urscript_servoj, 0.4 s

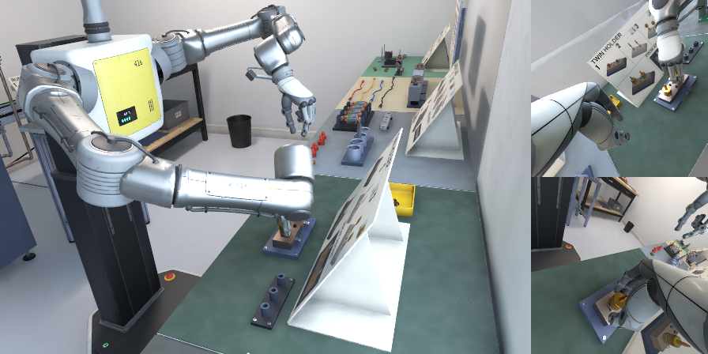R joints 69 43 -79 66 -55 71 86, 617 -109 65, 1 0 -100, -47 88 0, 38, tips 14 23 134, 26 78 136, 7 78 135, -11 44 69. L joints 82 69 -73 118 -112 61 -126, 565 153 212, 0 0 -100, -94 34 0, 11, tips 15 -32 134, 16 -70 136, 7 -47 80, -11 -43 71. Torso joints 707. Base. Camera 925 -837 589, -39 81 -44, 91 40 -7
servoj([1.1990, 0.7585, -1.3766, 1.1601, -0.9674, 1.2371, 1.5030]) # right
rq_move(161) # right
set_thumb([0.014, 0.023, 0.134]) # right
set_index([0.026, 0.078, 0.136]) # right
set_middle([0.007, 0.078, 0.135]) # right
set_ring([-0.011, 0.044, 0.069]) # right
servoj([1.4301, 1.2087, -1.2809, 2.0513, -1.9545, 1.0694, -2.1975]) # left
rq_move(229) # left
set_thumb([0.015, -0.032, 0.134]) # left
set_index([0.016, -0.070, 0.136]) # left
set_middle([0.007, -0.047, 0.080]) # left
set_ring([-0.011, -0.043, 0.071]) # left
set_torso([0.707])
set_base([0.000, 0.000, 0.0000])

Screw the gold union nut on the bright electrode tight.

servoj([1.3508, 0.4933, -1.5138, 0.8045, -1.0846, 1.7739, 0.6611]) # right
set_ring([-0.011, 0.043, 0.070]) # right
servoj([1.4303, 1.2100, -1.2803, 2.0537, -1.9543, 1.0695, -2.1962]) # left
set_thumb([0.015, -0.031, 0.134]) # left
set_base([0.000, 0.000, -0.0002])
